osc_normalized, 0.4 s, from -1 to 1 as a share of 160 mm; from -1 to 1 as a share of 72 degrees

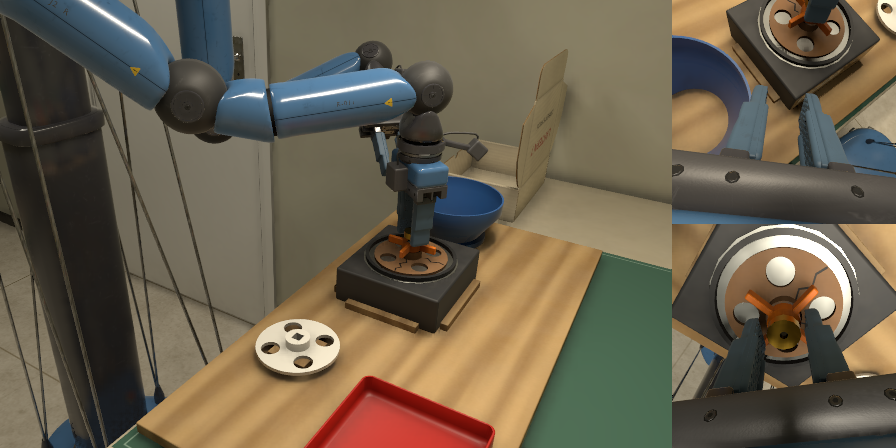R 520 186 126, 0 0 -100, 81 -58 0, 37. L 412 317 167, 56 -49 -67, -66 -75 0, 30. Base. Camera 882 -565 557, -50 74 -46, 82 57 2

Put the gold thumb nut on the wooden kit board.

[0.000, 0.001, 0.004, 0.000, 0.000, 0.000, 1.00, 0.000, 0.000, 0.000, 0.000, 0.000, 0.000, 0.37, 0.000, 0.000, 0.000]
